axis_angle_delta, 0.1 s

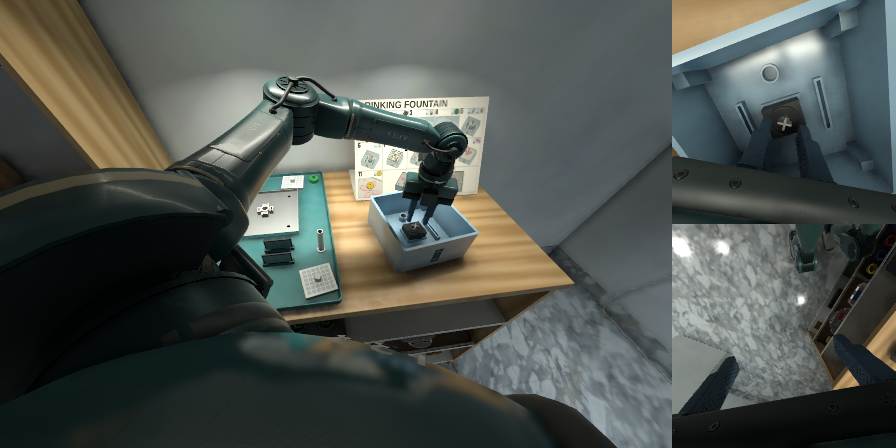R 295 -294 321, 0 0 -100, 0 100 0, 110. L 545 191 72, 0 1 -100, 47 -88 0, 30. Base. Head 43 46. Camera 88 56 483, 51 48 -71, 69 -73 0

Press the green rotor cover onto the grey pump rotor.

right position: 0.0 0.0 0.0
left position: -0.1 3.5 3.2; rotation: -0.01 0.07 -1.00 13.3
base: 0.0 0.0 0.0
